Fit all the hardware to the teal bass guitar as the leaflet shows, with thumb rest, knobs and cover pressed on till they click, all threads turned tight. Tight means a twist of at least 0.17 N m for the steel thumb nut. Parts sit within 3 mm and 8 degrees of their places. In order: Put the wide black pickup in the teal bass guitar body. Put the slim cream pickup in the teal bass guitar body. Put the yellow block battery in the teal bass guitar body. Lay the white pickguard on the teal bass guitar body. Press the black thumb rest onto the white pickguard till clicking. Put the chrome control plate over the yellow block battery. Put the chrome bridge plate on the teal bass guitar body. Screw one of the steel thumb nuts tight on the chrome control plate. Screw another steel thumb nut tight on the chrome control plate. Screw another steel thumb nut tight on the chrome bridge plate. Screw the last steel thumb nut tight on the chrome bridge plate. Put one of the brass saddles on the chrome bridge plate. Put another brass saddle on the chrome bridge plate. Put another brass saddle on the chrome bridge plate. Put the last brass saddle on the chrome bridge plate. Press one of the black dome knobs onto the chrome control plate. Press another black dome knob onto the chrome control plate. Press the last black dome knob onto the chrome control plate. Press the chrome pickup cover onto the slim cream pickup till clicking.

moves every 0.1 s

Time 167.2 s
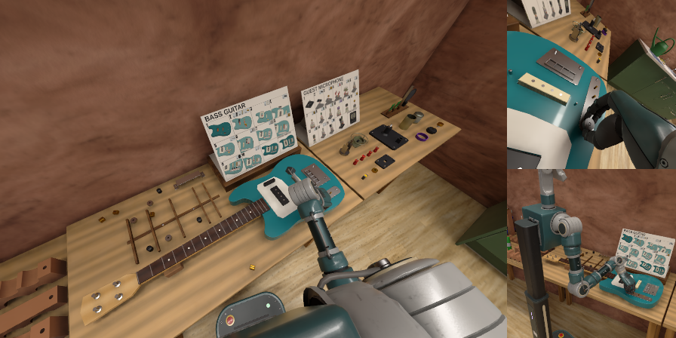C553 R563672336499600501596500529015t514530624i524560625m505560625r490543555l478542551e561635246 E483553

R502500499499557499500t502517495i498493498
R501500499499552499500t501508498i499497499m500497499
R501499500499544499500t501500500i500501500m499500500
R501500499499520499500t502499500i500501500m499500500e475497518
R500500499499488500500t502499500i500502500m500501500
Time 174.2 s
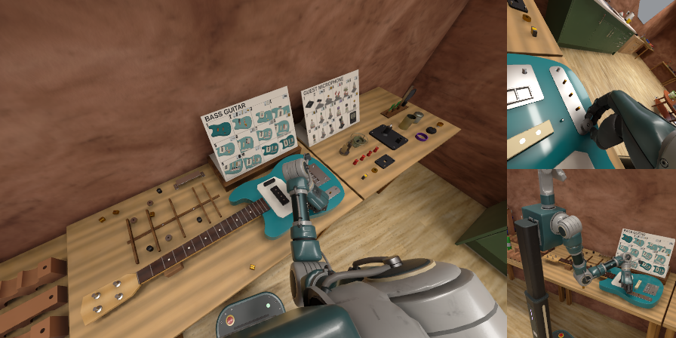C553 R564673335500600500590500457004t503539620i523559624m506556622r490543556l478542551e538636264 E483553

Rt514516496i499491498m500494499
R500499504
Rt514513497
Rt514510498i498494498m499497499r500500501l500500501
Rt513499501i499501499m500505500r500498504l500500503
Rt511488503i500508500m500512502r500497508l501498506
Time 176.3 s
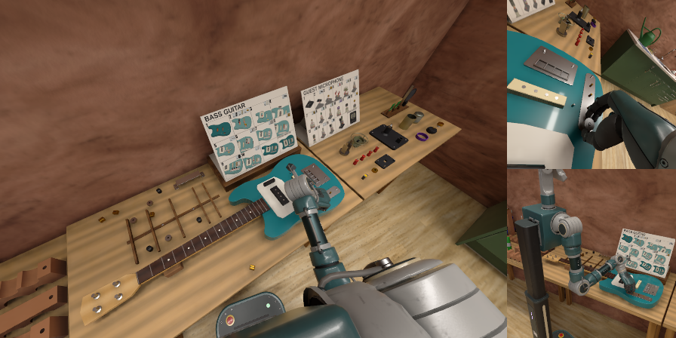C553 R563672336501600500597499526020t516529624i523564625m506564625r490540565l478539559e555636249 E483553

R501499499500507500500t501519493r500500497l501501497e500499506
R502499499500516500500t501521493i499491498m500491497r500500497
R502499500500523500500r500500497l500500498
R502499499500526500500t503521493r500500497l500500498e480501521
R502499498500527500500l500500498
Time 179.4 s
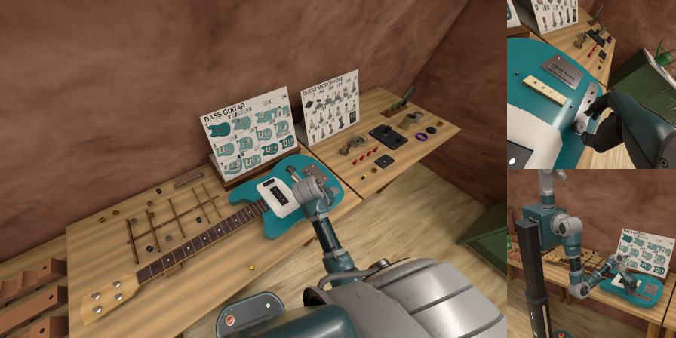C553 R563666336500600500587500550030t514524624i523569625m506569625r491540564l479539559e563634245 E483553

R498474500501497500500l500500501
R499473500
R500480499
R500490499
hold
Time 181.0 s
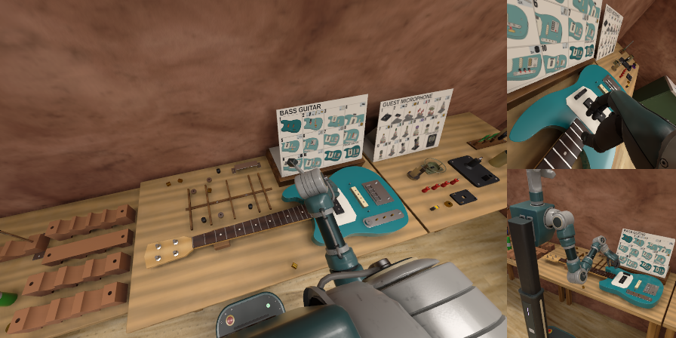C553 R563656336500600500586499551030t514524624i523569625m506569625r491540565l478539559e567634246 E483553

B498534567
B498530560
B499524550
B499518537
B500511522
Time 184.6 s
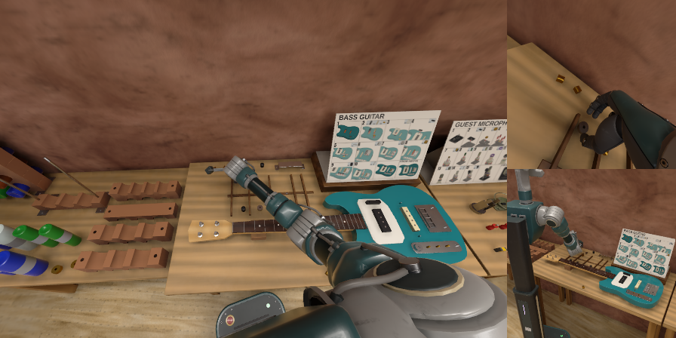C553 R483681376501600499495501600038t515520624i523574625m506573625r491540565l478539559e539624290 E483553

R500500499
hold
hold
R501499499
hold
hold
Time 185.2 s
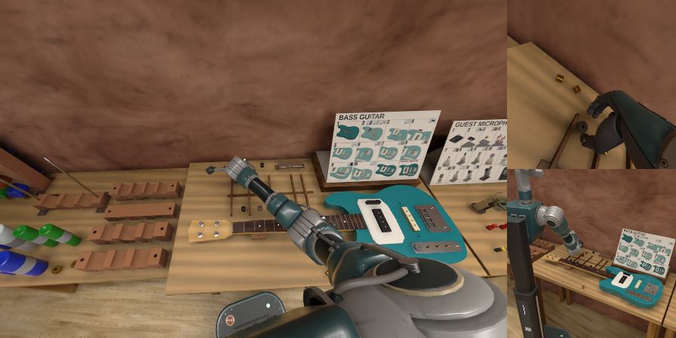C553 R483681377500600499495501600038t515520624i523574625m506573625r491540565l478539559e540624290 E483553

R499500499
hold
R499503499
R499510498
R499514497t500506500i500495500m500495500
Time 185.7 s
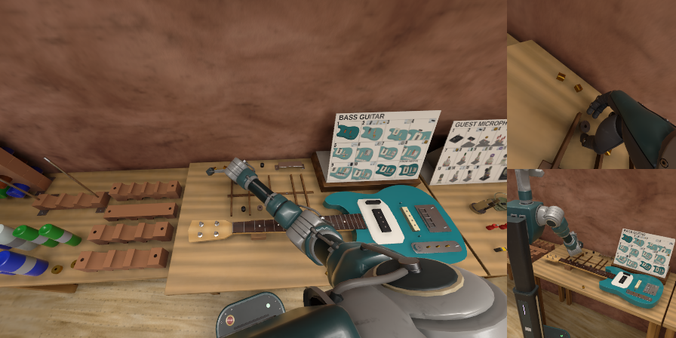C553 R483685376500600499495501600038t515521624i523573625m506573625r491540565l478539559e539624290 E483553

R500513497t500512500i500489500m500490500
R500508498t500512500i500488500m500489500
R500503499t500502500i500499500m500499500
Rt501507498i500498499m500498499r499500499l501500499
Rt501514495i499495498m500495498r500500497l501500497
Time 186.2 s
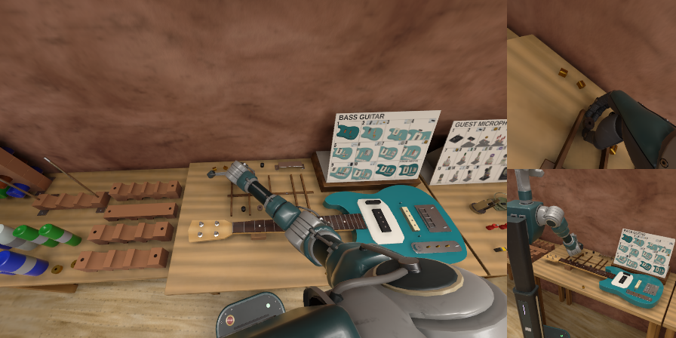C553 R483688376500600499495501600019t515531624i524565625m506565625r490540565l479539559e538625290 E483553

Rt502517494i499492497m500492497r500500497
Rt501515495i499492497r500500497l501500497
Ri499491498m500491497r500500497l500500498
Ri499491498l500500498
Rr500500497l500500498
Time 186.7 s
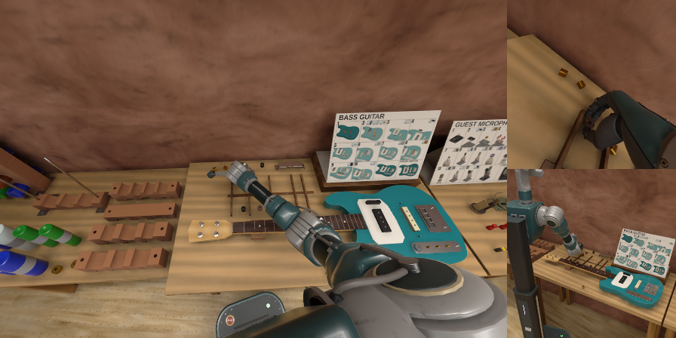C553 R483688376500600499495501600016t515533623i524564625m506564625r490540560l479539555e538625290 E483553

R499498499l500501498
Rr500501497l500501498
hold
Rl500501498
Rr499501499
R499498499
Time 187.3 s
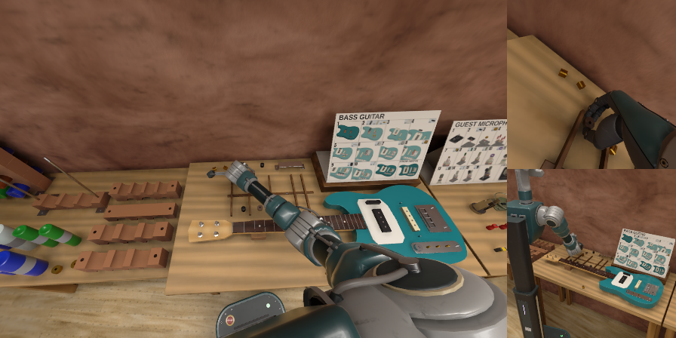C553 R483687376500600499495501600016t515533624i524564625m506564625r490541557l478541551e538625290 E483553

R499492498
R500485498r500502499
R503477497500499500500
R508470496500497500500
R520463493500492499500
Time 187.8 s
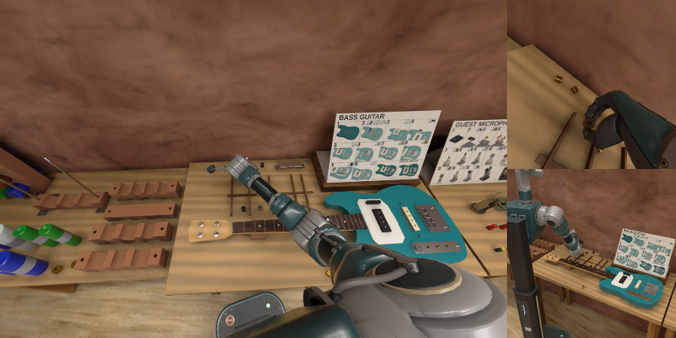C553 R486676375500600500491500600016t515533624i524564625m506564625r490543556l478541551e542625289 E483553

R533461489500487499500
R544464487500484500500e559491496
R550470485500481501500e565485495
R554477484500480500500e567479492
R555482483500479500500
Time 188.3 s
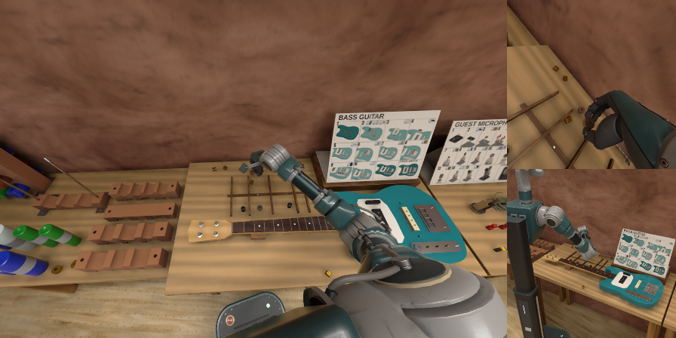C553 R507661369501600500463500593016t515533624i524564625m506563625r490543556l478541551e572619286 E483553

R556487482499478500500
R558490483499478500500
R559494483500478500500
R560496483500478501500
R560498483500479500500
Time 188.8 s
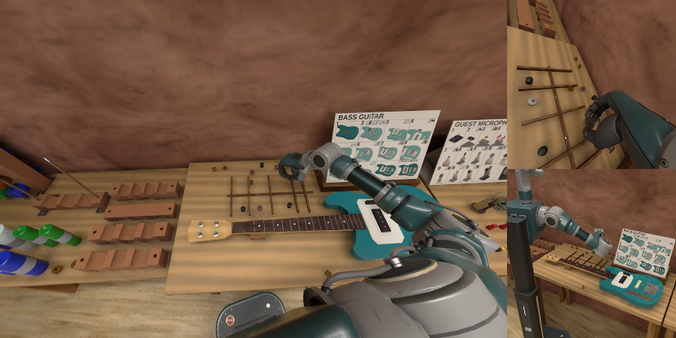C553 R540656359501600500426501567016t515533624i524564625m506563625r490543556l478541551e603599278 E483553

R560498484500479500500e530464485
R559499483500478500500
R557499483500478500500
R554499484500479500500
R548499485499481500500
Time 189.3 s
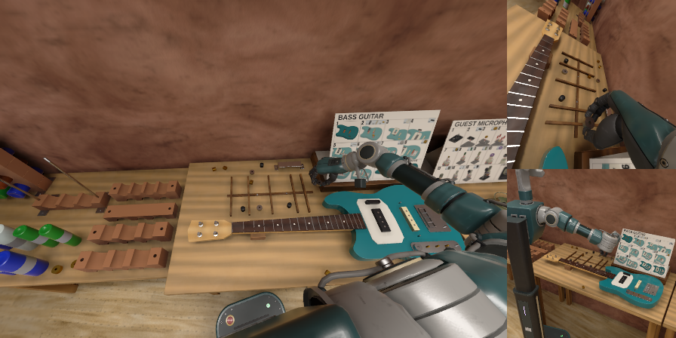C553 R570656351500600500406500534016t515533624i524564625m506563625r490543556l478541551e614584271 E483553

R536499488499486499500
R524499491500490499500
R512499495
R503499497500498500500
hold
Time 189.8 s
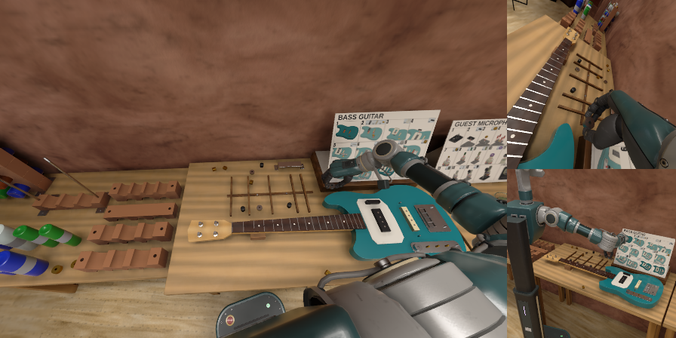C553 R579656348501600500402501522016t515533624i524564625m506563625r490543556l478541551e615582270 E483553

hold
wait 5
B500498497
B500493489
B500485477
B499477466
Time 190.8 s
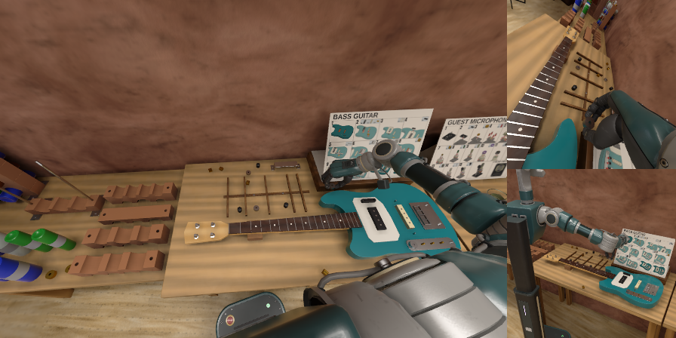C553 R580655348501600500402501521016t515533624i524564625m506563625r490543556l478541551e617582270 E483553

B499470455
R501500498 B498465447
B498461441
B498458437
B498457435
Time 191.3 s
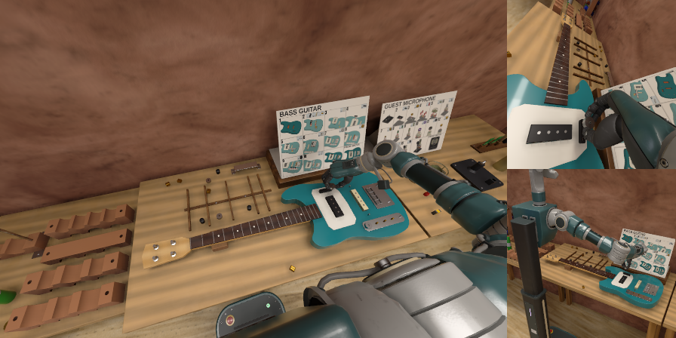C553 R580656348501600500402501522016t515533624i524564625m506563625r490543556l478541551e616582270 E483553

Rt502514496i498491497m499491496l500501500 B497458435
B497460439
B498463444
B498468451
B499474460
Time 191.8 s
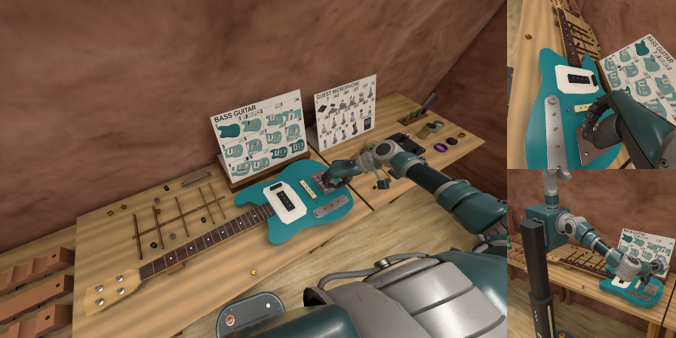C553 R579656348501600500402501521016t516532624i524563625m505562624r490543556l478542551e615582270 E483553

B499481470
B500488482
hold
hold
Rt500515495m501494497
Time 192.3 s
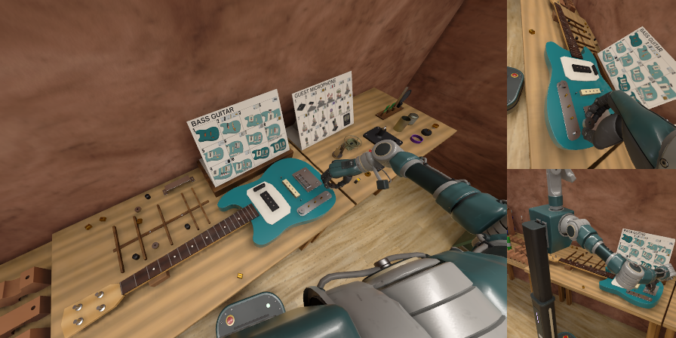C553 R578656348501600500402501521016t516532624i524563625m505562624r490543556l478542551e614582270 E483553

hold
hold
hold
hold
hold
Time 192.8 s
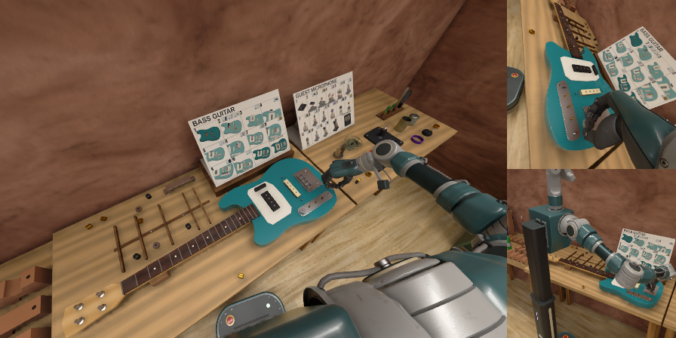C553 R579656348501600500402501522016t515532624i524563625m507563624r490543556l478542551e615582270 E483553

R499500499
R503508500
R506517501
R506522501
R503522500
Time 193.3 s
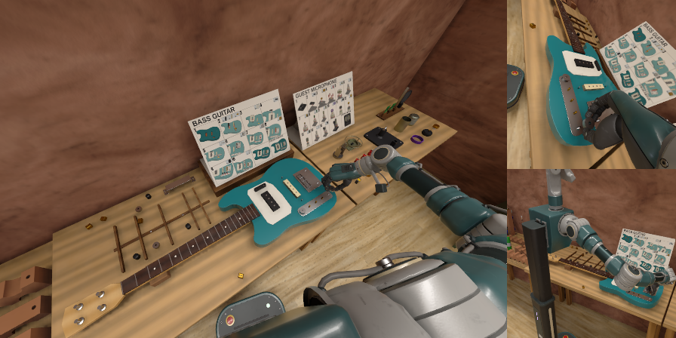C553 R582663349501600500402501522016t515532624i524563625m507563624r490543556l478542551e613587271 E483553

R501514499
hold
hold
hold
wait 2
Re497506500
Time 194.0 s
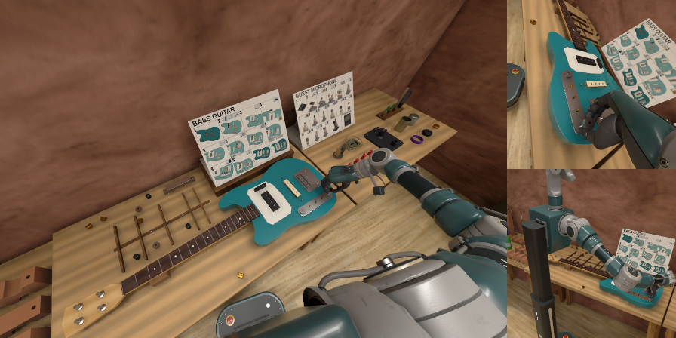C553 R582666349501600500402501522016t515532624i524563625m507563624r490543556l478542551e611590271 E483553

Re493515497
Re490521495
R498499498e487524495
Re485525496
Re484524497
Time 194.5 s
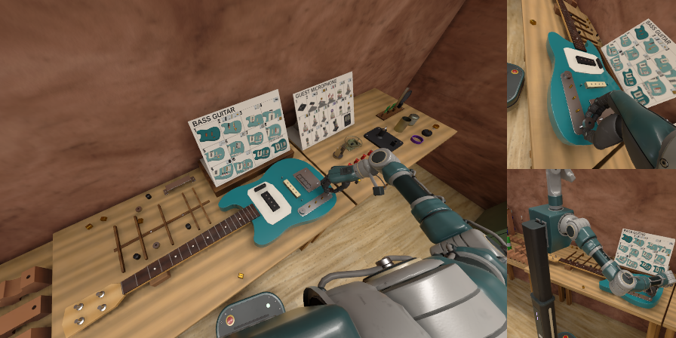C553 R582666349501600500402501522016t515532624i524563625m507563624r490543556l478542551e606600268 E483553

hold
hold
hold
R500501499499500499500
R499504500498500499500
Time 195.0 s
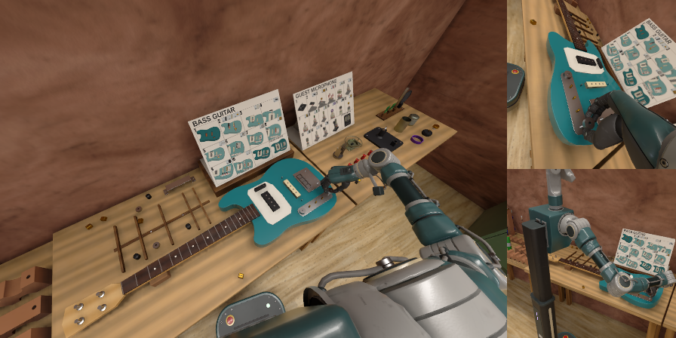C553 R582666349501600500402501522016t515532624i524563625m507563624r490543556l478542551e604603268 E483553

R499507500
R499510499
R499511498
R499509498
R499505498
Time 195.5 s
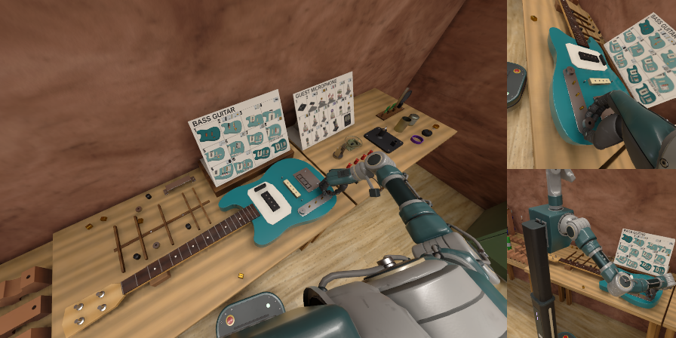C553 R582671349502600498402502522016t515532624i524563625m507563624r490543556l478542551e602605269 E483553

R499501499
hold
hold
R499499499501515500500
R499499498502531501500
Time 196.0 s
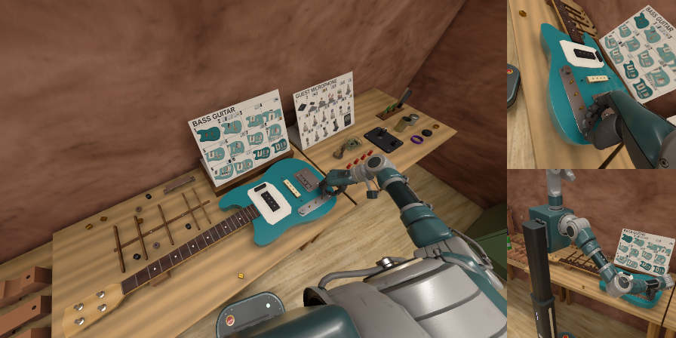C553 R582672349501600499407502536016t515531624i524563625m507562624r490543556l478542551e602605267 E483553

R499499498502542501500e503510461
R499499499501547500500t502515495i499493498m499494498
R499499499500548500500e495511465
R498499499500548501500
R498499500500548501500e472529475
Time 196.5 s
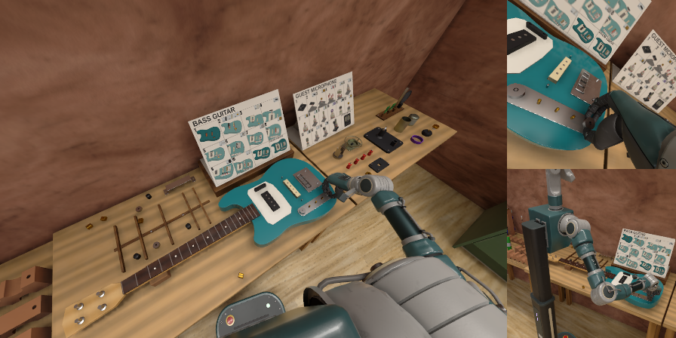C553 R582672349500600499466501594016t514532624i524563625m506563624r490543556l478542551e601611248 E483553

R498499500500549500500t503514496
R498499500500551499500
R498499501499554499500
R499499501499556500500
R499499501499557500500
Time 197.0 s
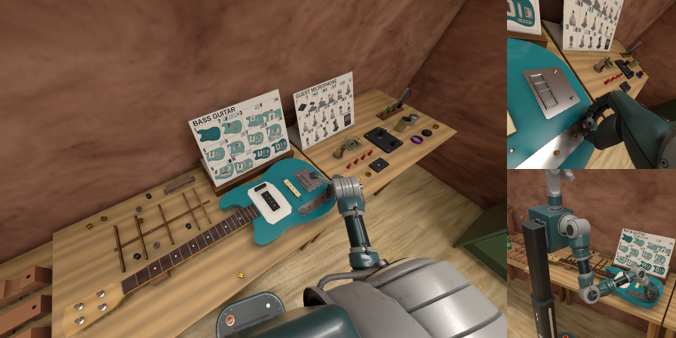C553 R583671349499600500559500581016t515531624i524563625m506562624r490543556l478542551e571632245 E483553

R499499500499557499500e450514535
R499500500498557499500e474503542
R500500500498557499500e486496547
R501499500499557499500
R501499499499555499500t503511497i499496499m500496499e472490552
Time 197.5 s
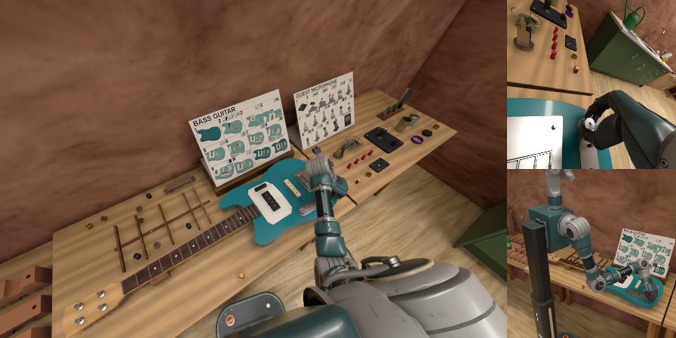C553 R584671349500600501599500489016t514530624i524561624m506562624r490543556l478542551e553634266 E483553

R500499499498548500500t501504499i500499500m500499500
R500499499498534500500t501500500i500501500m500501500
R500499499499504500500t501500500i500502500m500502500
R499499499500475501500t501499500i500503500m500503500
R499499498500455501500e527511460
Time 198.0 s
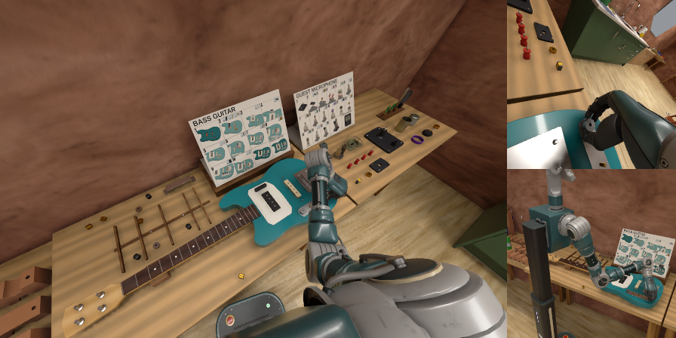C553 R584671349500600501595500468021t514528625i524564625m506564624r490543556l478542551e548632273 E483553

R499499498500446500500
R499500498500442500500t500501499
R498500498500441500500m500499500e553493454
R498499499500441500500t499502499
R499499499500441501500
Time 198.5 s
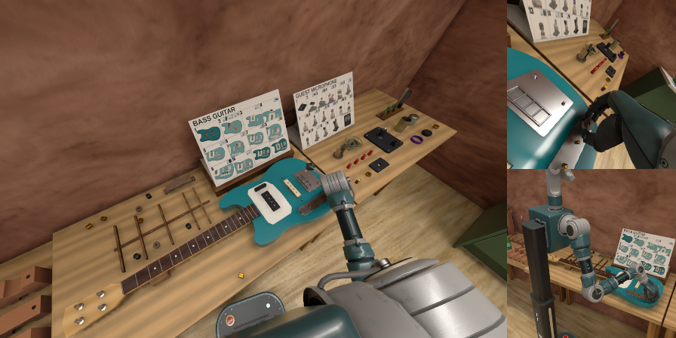C553 R583671350501600500568500574023t515527624i524565625m506564624r490543556l478542551e572631250 E483553

R499500499500441501500t499502500e569462478
R498499499501442501500
R499499499501448501500t501500500
R499499499501453501500
R500499500500457501500e544446525
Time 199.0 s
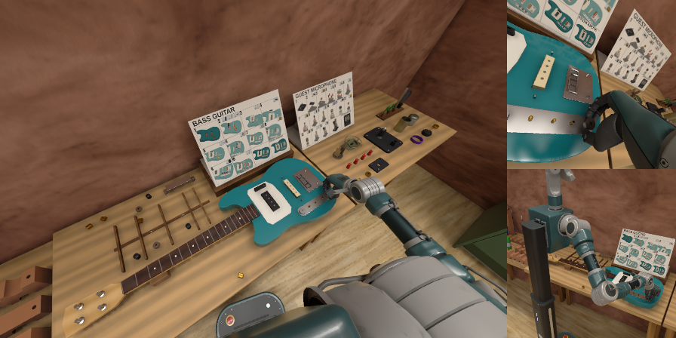C553 R581672349501600500477501597022t515528624i524565625m506565624r490543556l478542551e604607247 E483553

R501498500500461500500
R502498500500464500500e514474525
R502499500500463500500
R500499499500459501500
R499499499500456501500t499500500
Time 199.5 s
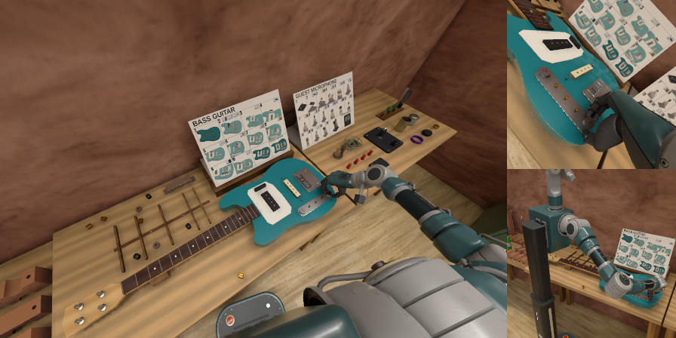C553 R582672349501600499423501564022t515528624i524565625m506564624r490543556l478542551e611596260 E483553

R499499500501451501500
R499499500501445500500
R499499499500442500500i500499500
R499499499500441499500t501499501i500501501m501501501r500499502l500499502
R499498499500446499500t501503501i500497501m501497501r500497510l501497509
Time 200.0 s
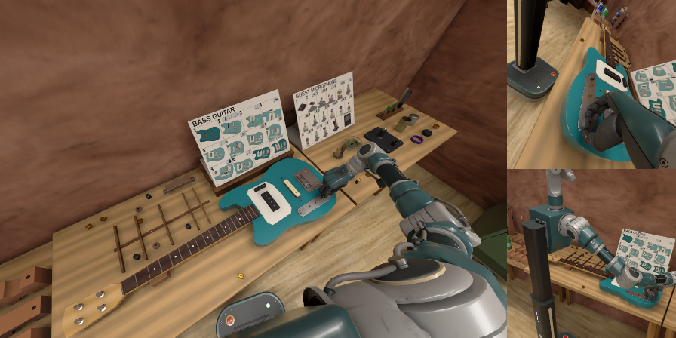C553 R582672349500600500408500461023t515527624i524566625m506565625r490543557l478541552e599600283 E483553

R500498498500454499500i500496500r500497510
R501499497500479499500t500505500i500494500m500495500
R501499498500511499500t500504499i499497499m500498499
R501500497500537499500t500511497i498495498m499496498r500500498l500500498
R501500498500552500500t502517494i498492497m499493496r500500497l501500497
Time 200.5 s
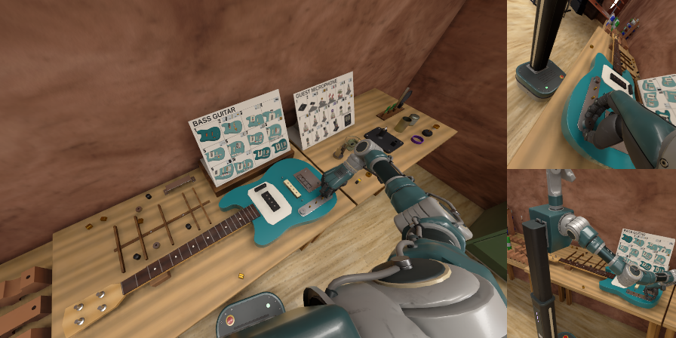C553 R583672349501600500406501467017t513531624i524563625m506563625r490540565l478539559e597600286 E483553

R500499498500559500500t503517494i499491497m499491496r500500497e530499452
R500499499500560500500t504516495r500500497l501501497
R500499499500556500500r500500497
R499498499501550500500r500500497l500500498
R500498499501546500500r500500497l500500498
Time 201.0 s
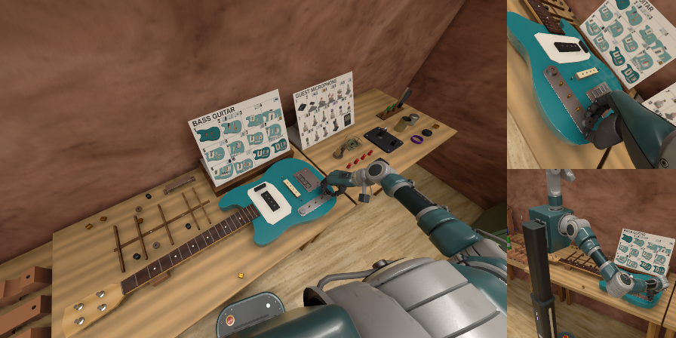C553 R582672349501600499420501560015t514532624i525563625m505562625r490540560l479540555e610597263 E483553

R499498499501541500500e510491476
R499498499501537500500i497491497m500493497r500501497l500501498e505497481
R498498499501535500500
R497498499500536501500e487525478
R498498500500539501500r500501499l500501498
